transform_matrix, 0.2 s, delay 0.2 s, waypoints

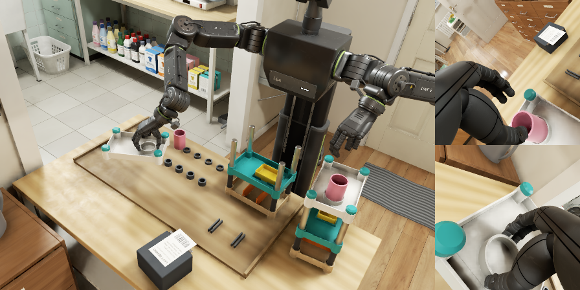R 626 -270 1008, -1 -1 -100, 70 -72 1, 48, tips 13 9 104, 21 69 106, 5 70 105, -8 35 47, -18 35 43. L 504 319 1221, 0 0 -100, -97 26 0, 40, tips 13 -13 104, 20 -65 105, 5 -66 106, -9 -34 56, -18 -33 50. Base. Camera 1333 476 1796, -67 -44 -61, -58 81 6
right matrix: 0.718 0.696 -0.006 0.626 0.696 -0.718 -0.014 -0.270 -0.014 0.006 -1.000 1.008; gripper: 0.048; thumb: 0.013 0.009 0.104; index: 0.021 0.069 0.106; middle: 0.005 0.070 0.105; ring: -0.008 0.035 0.047; little: -0.018 0.035 0.043
left matrix: -0.256 -0.967 0.003 0.504 -0.967 0.256 -0.001 0.319 0.001 -0.003 -1.000 1.221; gripper: 0.040; thumb: 0.013 -0.013 0.104; index: 0.020 -0.065 0.105; middle: 0.005 -0.066 0.106; ring: -0.009 -0.034 0.056; little: -0.018 -0.033 0.050
base: 0.000 0.000 0.000

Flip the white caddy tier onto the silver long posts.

right matrix: 0.441 0.898 -0.011 0.602 0.897 -0.441 -0.029 -0.230 -0.031 0.003 -1.000 1.041; gripper: 0.034; thumb: 0.015 0.039 0.098; index: 0.019 0.053 0.103; middle: 0.005 0.055 0.101; little: -0.018 0.034 0.044
left matrix: -0.254 -0.967 0.000 0.504 -0.967 0.254 0.001 0.319 -0.001 0.000 -1.000 1.221; index: 0.020 -0.066 0.105; middle: 0.005 -0.065 0.106; ring: -0.009 -0.034 0.054
base: 0.000 0.000 -0.001
